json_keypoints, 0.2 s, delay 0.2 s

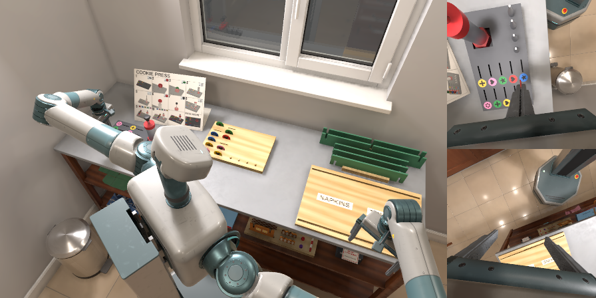R 469 -393 333, 0 0 -100, 0 100 0, 128. L 75 835 118, 1 -1 -100, -85 -52 0, 1. Base. Camera -101 -451 1330, 36 53 -77, 80 -60 -4
{"right": {"points": [469.7, -392.6, 453.4, 469.4, -466.5, 333.3, 469.4, -318.5, 333.4]}, "left": {"points": [74.6, 836.3, 238.1, 66.2, 829.7, 118.1, 84.4, 840.8, 118.1]}, "base": [0.0, 0.0, 0.000]}

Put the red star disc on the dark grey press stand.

{"right": {"points": [469.6, -392.2, 453.5, 469.4, -466.2, 333.5, 469.4, -318.2, 333.5]}, "left": {"points": [47.3, 865.4, 197.7, 38.9, 860.0, 77.7, 56.0, 870.4, 77.7]}, "base": [-0.1, 0.1, 0.000]}
